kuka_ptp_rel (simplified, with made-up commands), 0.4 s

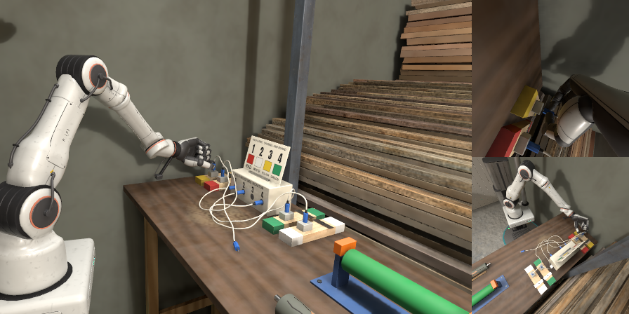R joints -51 28 105 -141 40 56, 648 488 71, 91 -22 -35, 24 97 -1, 0, tips 25 52 155, 26 79 157, 9 64 89, -14 61 80, -32 59 72. Torso joints 398. Base. Camera 266 -809 443, 33 91 -24, 94 -33 5

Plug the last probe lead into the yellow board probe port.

PTP_REL {A1 -0.02, A2 0.64, A3 0.14, A4 -1.00, A5 0.62, A6 0.85}
